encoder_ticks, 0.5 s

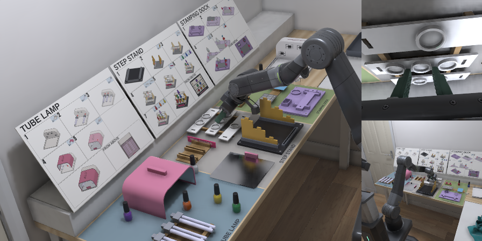R joints 12 42 72 7 30 -10, 723 -197 37, 59 -7 -80, 12 99 0, 37. Torso joints 283. Base. Camera -8 1401 1063, 43 -75 -50, -89 -43 -12
2188,2526,2867,2127,2384,1932,37,283,0,0,2048

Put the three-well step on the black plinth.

2188,2529,2869,2128,2379,1931,0,283,0,0,2048
